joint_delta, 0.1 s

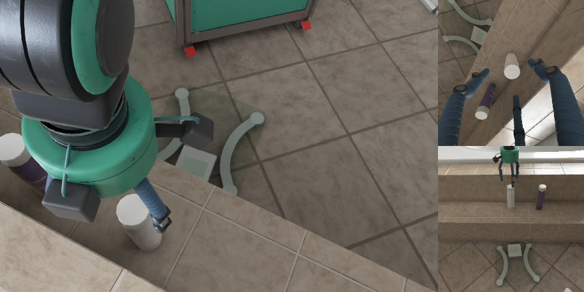R joints 30 86 -1 50 0 44 30, 857 -472 470, 1 -1 -100, 86 50 1, 100. Torso joints 43. Camera 1017 -437 905, -40 21 -89, 34 94 7

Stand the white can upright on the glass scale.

R500508500493500499499500
